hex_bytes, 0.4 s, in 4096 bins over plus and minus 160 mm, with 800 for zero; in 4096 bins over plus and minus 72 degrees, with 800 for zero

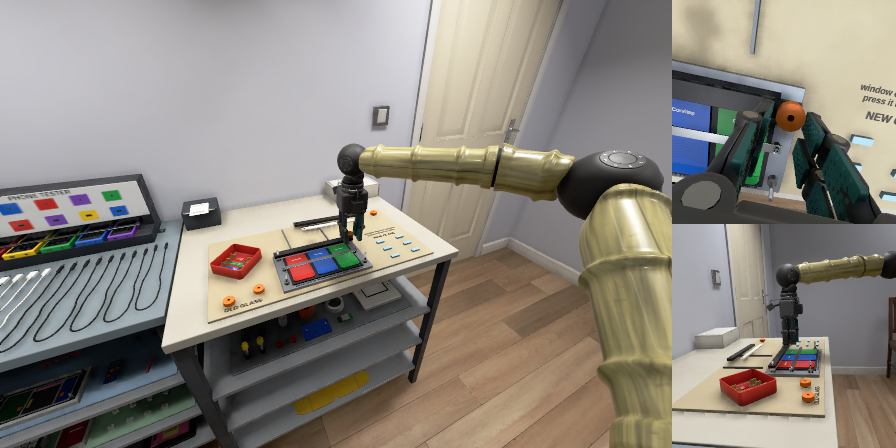R 46 410 658, 0 100 1, 95 0 31, 32. Camera 475, 0 50 87, 100 0 0

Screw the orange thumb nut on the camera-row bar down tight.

8AF8167FF800800801B6A
